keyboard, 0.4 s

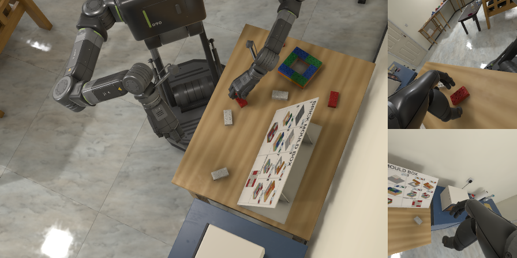R -269 1354 496, 0 100 0, 51 0 -86, 54, tips 15 12 124, 23 81 125, 6 81 125, -10 40 66, -22 39 59. L -62 1731 778, 0 100 1, 90 0 44, 54, tips 15 -12 124, 23 -81 125, 6 -81 125, -10 -40 66, -21 -39 59. Base. Camera 1801, -14 93 34, 99 15 0

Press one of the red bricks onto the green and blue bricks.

R> x1 L> a6 f17 s6 q2
